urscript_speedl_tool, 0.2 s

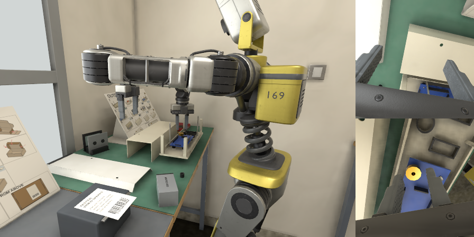R 25 263 923, 0 100 0, 97 0 23, 34. L -205 164 780, 0 100 0, 30 0 95, 92. Base. Camera 368, 0 23 97, 100 -2 0

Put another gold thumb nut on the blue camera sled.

speedl(in_tool([0.036, 0.045, -0.108, 0.00, 0.00, -1.34]), a=5) # right
rq_move(176) # right
speedl(in_tool([0.000, 0.000, 0.000, 0.00, 0.00, 0.00]), a=5) # left
rq_move(42) # left
set_base([0.000, 0.000, 0.00])
